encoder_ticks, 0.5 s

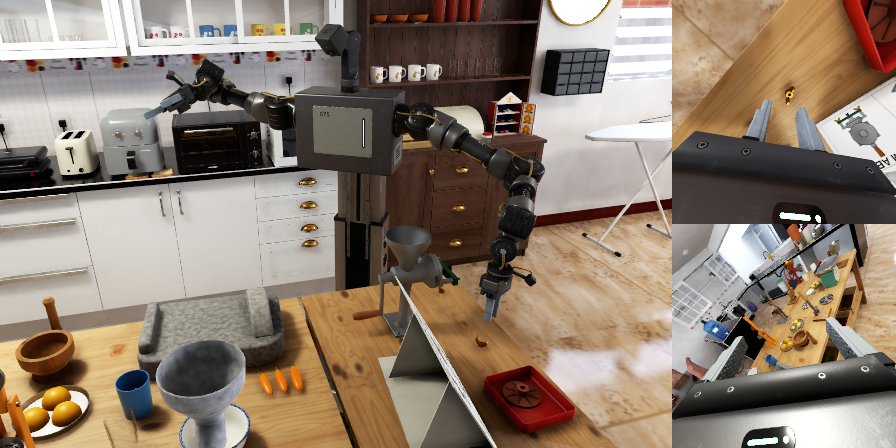R joints 72 112 -35 144 -58 -26 -17, 407 -540 614, 95 -24 -21, -31 -86 -41, 110. L joints 38 68 -50 82 -67 -13 -17, 457 560 96, 16 -6 -99, 93 -34 17, 34. Torso joints 869. Base. Camera 1742 550 926, -86 -31 -41, -33 94 -1
2866,3318,1653,3682,1393,1752,1858,110,2475,2817,1475,2978,1282,1900,1857,34,869,0,0,2048

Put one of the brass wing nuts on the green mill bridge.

2866,3319,1655,3683,1393,1753,1859,110,2599,2684,1357,2780,1205,1862,1824,34,868,0,0,2048
